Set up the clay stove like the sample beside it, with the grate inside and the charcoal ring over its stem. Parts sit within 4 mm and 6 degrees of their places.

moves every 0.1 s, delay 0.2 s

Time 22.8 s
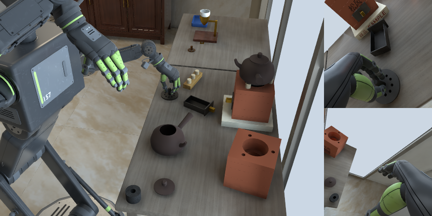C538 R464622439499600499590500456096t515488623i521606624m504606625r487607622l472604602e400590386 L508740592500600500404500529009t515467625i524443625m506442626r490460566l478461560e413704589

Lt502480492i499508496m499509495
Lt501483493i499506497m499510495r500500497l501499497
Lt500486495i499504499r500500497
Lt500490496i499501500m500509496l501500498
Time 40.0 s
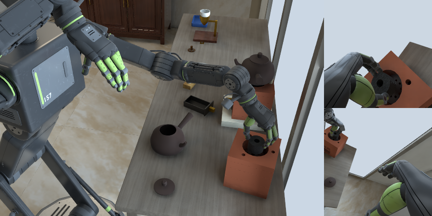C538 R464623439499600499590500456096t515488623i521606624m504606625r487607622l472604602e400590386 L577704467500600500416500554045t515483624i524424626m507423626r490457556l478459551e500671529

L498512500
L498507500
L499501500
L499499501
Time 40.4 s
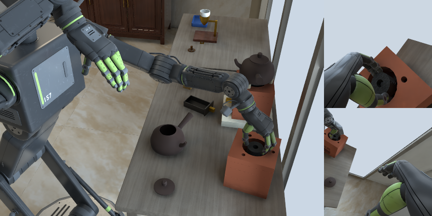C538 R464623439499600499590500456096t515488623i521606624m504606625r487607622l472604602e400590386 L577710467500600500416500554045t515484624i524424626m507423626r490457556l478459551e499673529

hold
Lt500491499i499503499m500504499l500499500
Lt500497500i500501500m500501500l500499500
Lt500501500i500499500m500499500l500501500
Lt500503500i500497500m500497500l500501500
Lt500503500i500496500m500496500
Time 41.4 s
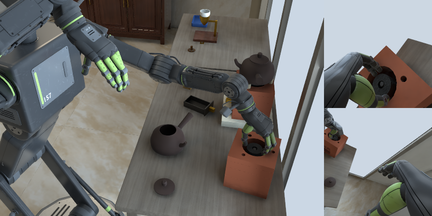C538 R464623439499600499590500456096t515488623i521606624m504606625r487607622l472604602e400590386 L577710467500600499416500554051t515487625i524420626m507422625r490457556l478459551e499673529

L499489500m500495501
L499480500m500495501
L496476501i500499500m500500501r500502502l501500501
L490479502t500499500m500502500r500503504l501501503
L481486504r500502506l501501506e501503514
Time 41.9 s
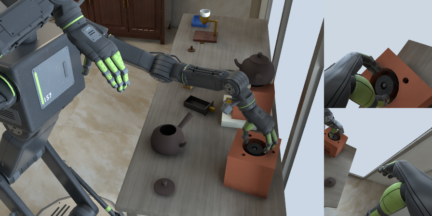C538 R464623439499600499590500456096t515488623i521606624m504606625r487607622l472604602e400590386 L577704467500600499416500554054t515488624i524420626m507417626r490457556l478459551e500671529

L474494505r500501504
L474499505
L479500503i500501500r500500502l501501502
L487499501r500500502l500500502
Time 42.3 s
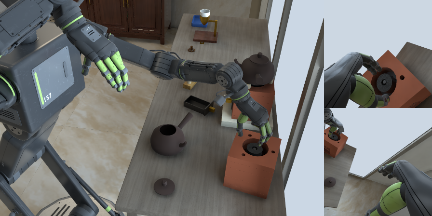C538 R464623439499600499590500456096t515488623i521606624m504606625r487607622l472604602e400590386 L569699468501600499416501554053t515487625i524419626m507419626r490460562l478460557e499675537

L495499501r500500502l500500502
Lr500500502
Lr500500502
B501501500
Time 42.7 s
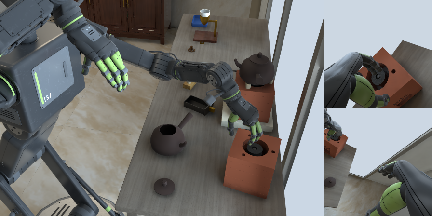C538 R464623439499600499590500456096t515488623i521606624m504606625r487607622l472604602e400590386 L564700469500600500416500554053t515487625i524420626m507419626r490460564l478461559e499676538

B506507500
B514518500
B524531500
B530540500
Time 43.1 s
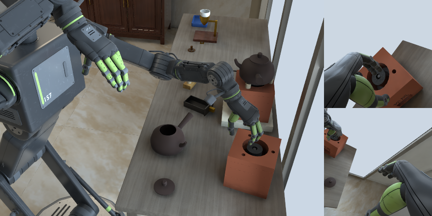C538 R465622439500600500590500456096t515488623i521606624m504606625r487607622l472604602e404591388 L566699469501600500416501554052t515487624i524420626m507419626r490460566l478461559e503676540

B533543500
B531540500
B525532500
B515520500
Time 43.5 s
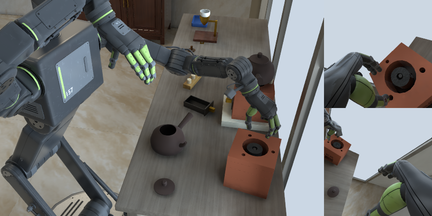C538 R487623451499600499590501456096t515488623i521606624m504606625r487607622l472604602e424590398 L587700480500600499416500554052t515487624i524420626m507419626r490460566l478461559e523676550

B506507500
hold
hold
hold
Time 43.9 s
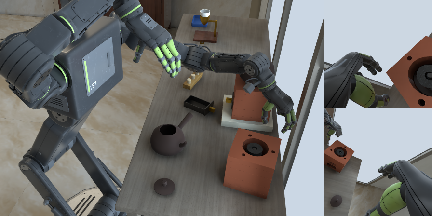C538 R494622454499600499590500456096t515488623i521606624m504606625r487607622l472604602e428591400 L595700484500600499416500554052t515487624i524420626m507419626r490460566l478461559e529676553

hold
hold
hold
hold
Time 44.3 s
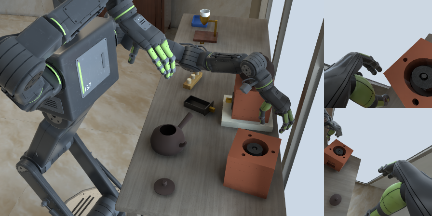C538 R493623453499600499590500456096t515488623i521606624m504606625r487607622l472604602e430591401 L594700483500600500416500554052t515487624i524420626m507419626r490460566l478461559e528676553

hold
hold
L487499504500498500500t500493500i500508500m500508500
L475500510500495500500t500498500i500501500m500502500
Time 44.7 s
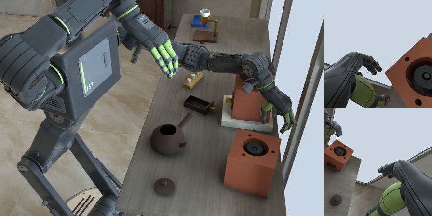C538 R493622454499600499590500456096t515488623i521606624m504606625r487607622l472604602e430590401 L594700484500600499416500554052t515487624i524420626m507419626r490460566l478461559e529676553

L464501520500493500500t501493499i499504499m499504499r500500499l500500499
L459500528500492500500t500496500i500506500m500506500r500500501l500500501
L459502535500493501500t500496500i500505500m500506500r500500501
L462503539500494501500t500497500i500504500m500505500r500500501
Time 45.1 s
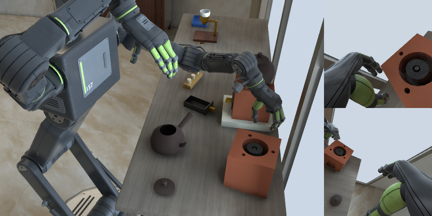C538 R494623453499600500590500456096t515488623i521606624m504606625r487607622l472604602e430590401 L583700489501600499412501547042t515481624i524424625m506424625r490460565l478461559e525683564

L466504542500496501500t500501500i500501500m500501500
L469505545501497501500t500496499i500503499m500503499r500500499l501500499
L473506547501497501500t500497500i500501500m500501500
L476507549500498501500i500501500m500502500
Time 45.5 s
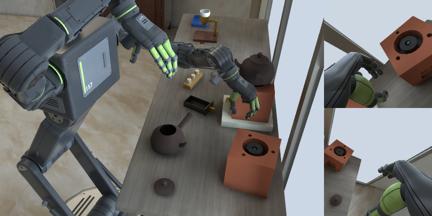C538 R493623454499600499590500456096t515488623i521606624m504606625r487607622l472604602e430591401 L567701506501600499408501540035t515479624i524429625m506429626r490460566l478461560e517686583

L478507551500499501500m500500501e471482557
L480506550500499501500t500497500i500502500m500502500e469472557
L483505544t499500500i500500501m500500499r500500501
L487505538t500501500i500499500m500500499
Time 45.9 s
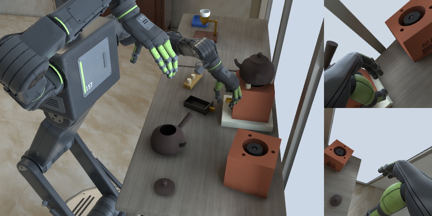C538 R494623454499600499590500456096t515488623i521606624m504606625r487607622l472604602e430591401 L557705528501600499407501538030t515475624i524431625m506431626r490460566l479461559e504679607

L489505535501499500500i500499500m500499500e478437539
L491503528e490409528
L492501516500501501500
L493501513e501426498
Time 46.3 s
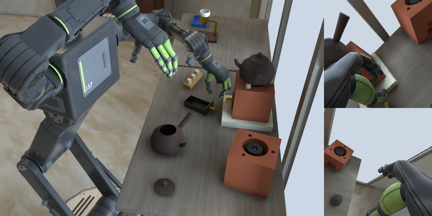C538 R494622454499600499590500456096t515488623i521606624m504606625r487607622l472604602e430591401 L552707544501600500407501537030t515476624i524431625m506431625r490460566l479461559e495651623

L494501516
L495501519
L493502520
L490503531
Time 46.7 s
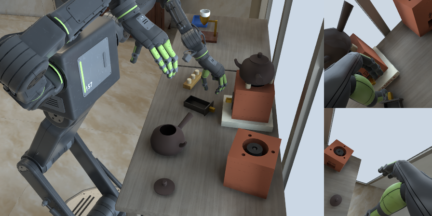C538 R494623453499600499590500456096t515488623i521606624m504606625r487607622l472604602e430591401 L550708550500600500407500538030t515476624i524431625m506431625r490460566l479461559e494626622

L486505544
L485506551500499500500
L486508551500498500500
L487509551501497501500
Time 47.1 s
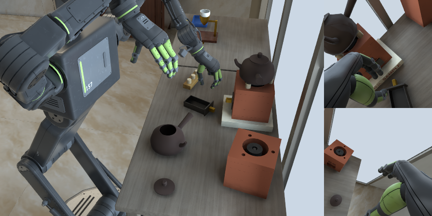C538 R494623454499600499590500456096t515488623i521606624m504606625r487607622l472604602e430591401 L545710566501600499407501538030t515476624i524431625m506431625r490460566l479461559e484612622

L489509551501496501500
L491509552500495500500
L493510552500495500500
L495510551501493500500
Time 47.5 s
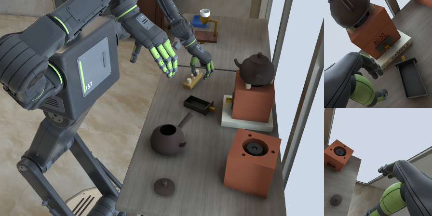C538 R493622454499600499590500456096t515488623i521606624m504606625r487607622l472604602e430591401 L541714589500600499406501533030t515476624i524431625m506431625r490460566l479461559e473610624

L497510551501492501500
L501511551501490501500
L504512550501488500500
L506511543501489500500
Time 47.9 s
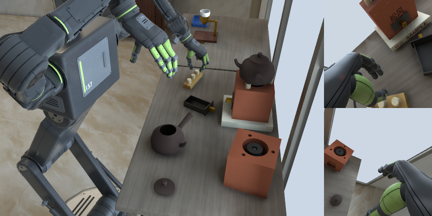C538 R493622454499600499590500456096t515488623i521606624m504606625r487607622l472604602e430591401 L539719612500600499403500522030t515476624i524431625m506431625r490460566l479461559e470613626

L506511534501490500500
L504514521501493500500
L502516509500496500500
L501510502
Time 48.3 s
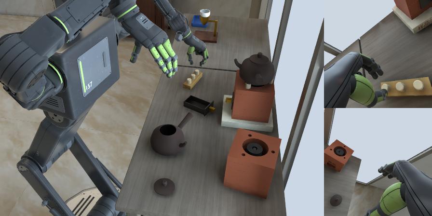C538 R493622454499600499590500456096t515488623i521606624m504606625r487607622l472604602e430591401 L542724630500600500400500507030t515476624i524431625m506431625r490460566l479461559e471619628

hold
hold
hold
hold
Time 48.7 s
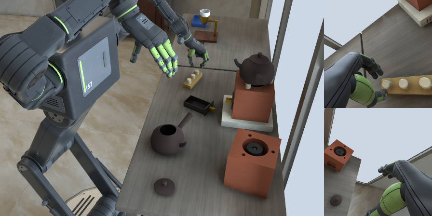C538 R493622454499600499590500456096t515488623i521606624m504606625r487607622l472604602e430591401 L542728631500600499400500505030t515476624i524431625m506431625r490460566l479461559e472622629

hold
hold
L500498500
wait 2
L499499499
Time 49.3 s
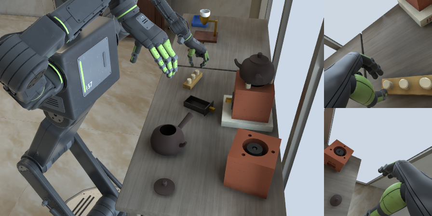C538 R493622454499600499590500456096t515488623i521606624m504606625r487607622l472604602e430591401 L542728631500600500400500505030t515476624i524431625m506431625r490460566l479461559e472621629

L499501499
L500508499501499499500
L501516498
L501518498
L501516498
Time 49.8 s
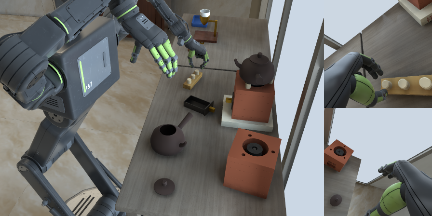C538 R493622454499600499590500456096t515488623i521606624m504606625r487607622l472604602e430591401 L543732631501600500400501504030t515476624i524431625m506431625r490460566l479461559e471626630

L500509499
hold
hold
hold
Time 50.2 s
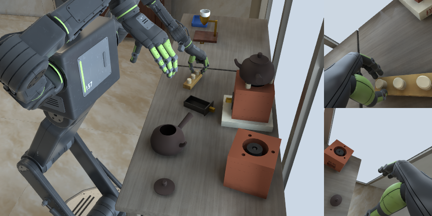C538 R493622454499600499590500456096t515488623i521606624m504606625r487607622l472604602e430591401 L543737631501600500400501504030t515476624i524431625m506431625r490460566l479461559e471631631

Lt500494500i500505500m500505500
Lt500490500
Lt500496500i500506500m500505500
Lt500496500i500506500m500505500
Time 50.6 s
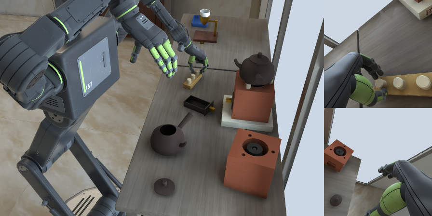C538 R493622454499600499590500456096t515488623i521606624m504606625r487607622l472604602e430591401 L543737631501600500400501504022t515471624i524434626m506434625r490460566l479461559e471631631

Lt500502500i500505500m500505500
Lt500494499i499502499m500502499r500500499
Lt501487496i499503498m499504497r500500497l500500498
Lt501481494i499505498m499505497
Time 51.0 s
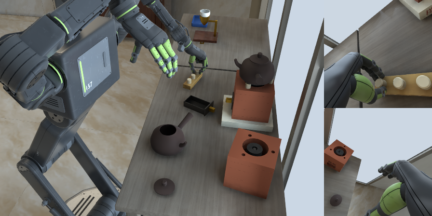C538 R493622454499600499590500456096t515488623i521606624m504606625r487607622l472604602e430591401 L543737631501600500400501504017t515471625i524440625m507438626r490460566l479461559e471631631

Lt501484495i499506498m500507497r500500497l500500497
Lt500491498i499505499m500506498r500500497
L500497499r500500497l501499498
L499487500r500500497l501499498
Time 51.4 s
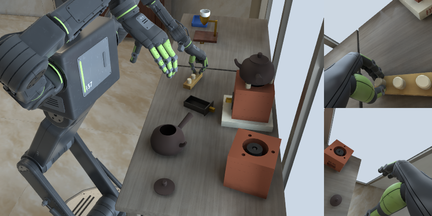C538 R493622454499600499590500456096t515488623i521606624m504606625r487607622l472604602e430591401 L543737631501600500400501504014t515467624i523440625m506437625r490460562l479461556e471631631

L499477499t500490497i500504499r500500497l500499498
L499475490
L500479479r500499497l500500498
L502484466
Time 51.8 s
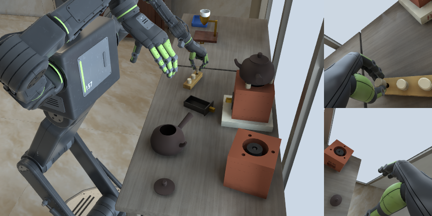C538 R493622454499600499590500456096t515488623i521606624m504606625r487607622l472604602e430591401 L543729629501600501400501504014t515467624i524440625m506437625r490460559l479459554e471623630

L503487455l500499498
L504487449
L504486447t501488496i499504498m500507497r499499499
L504486446t501486496i499505498m500508497
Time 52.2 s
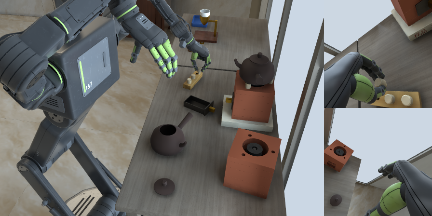C538 R493622454499600499590500456096t515488623i521606624m504606625r487607622l472604602e430591401 L545723612501600501400501504014t515467624i524440625m506437625r491459557l478459552e471620629

L504486447t501485495i498506498r499498499
L505486448
L506485448
L506484448i499506498
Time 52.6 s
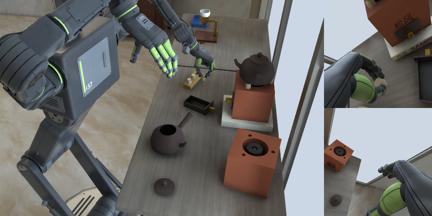C538 R493622454499600499590500456096t515488623i521606624m504606625r487607622l472604602e430591401 L547718589501600501400500504014t515467624i523440625m506437625r490458556l478458551e475624629

L506483448
L507482448
L508482448
L508481449
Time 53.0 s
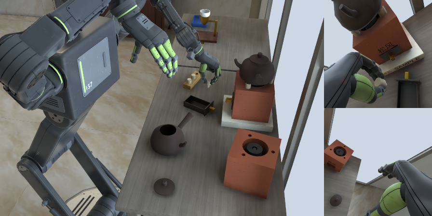C538 R493622454499600499590500456096t515488623i521606624m504606625r487607622l472604602e430591401 L550711566500600500400500503013t515467624i523440625m506437625r490457556l478458551e487635627

L509480450t500491498i500504499m500506498
L510480450
L511481450500501499500t500491497
L513483450t500490497i499503499
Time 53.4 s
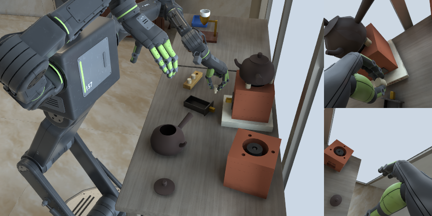C538 R494623454499600499590500456096t515488623i521606624m504606625r487607622l472604602e430591401 L555703544500600500400500503014t515467624i524440625m506437625r490457556l478458551e504653617

L515485450
L516488450
L517490449
L518491449
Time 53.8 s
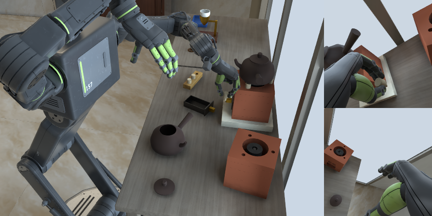C538 R494623454499600499590500456096t515488623i521606624m504606625r487607622l472604602e430591401 L562697522500600500400500504014t515467624i524440625m506437625r490457556l478458551e520665596

L519492450
L520494451t501489496m500507497e518497447
L520495451t501488496i499505498m500508497
L522496451500500499500t501486495m499509496
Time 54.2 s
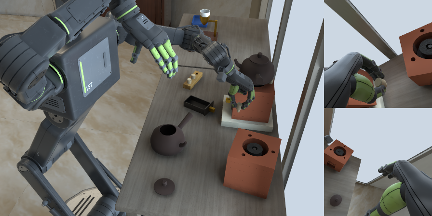C538 R494623454499600499590500456096t515488623i521606624m504606625r487607622l472604602e430590401 L571694500499600500400499504014t515467624i524440625m506437625r490457556l478458551e529667573

L523499451t501485495i499506498
L524499452
L523500453
L522501456
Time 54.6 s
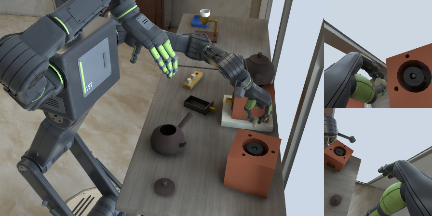C538 R494623454499600499590500456096t515488623i521606624m504606625r487607622l472604602e430590401 L581694479499600500400499504013t515467624i523440625m506437625r490457556l478458551e532665550

L520503462
L514508474
L508512487
L504509497
